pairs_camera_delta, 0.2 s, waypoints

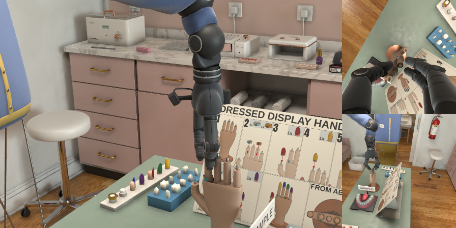R 84 94 1191, 4 94 33, -7 -33 94, 28, tips 0 -26 177, 15 25 178, -15 25 178. Camera 715, -3 -94 -33

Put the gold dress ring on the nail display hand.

position x=-4 y=-29 z=-7 rotation rx=+0.0 ry=+0.2 rz=-0.4 grip=-1 thumb thumb_x=+0 thumb_y=+0 thumb_z=+0 index index_x=+0 index_y=+0 index_z=+0 middle middle_x=+0 middle_y=+0 middle_z=+0
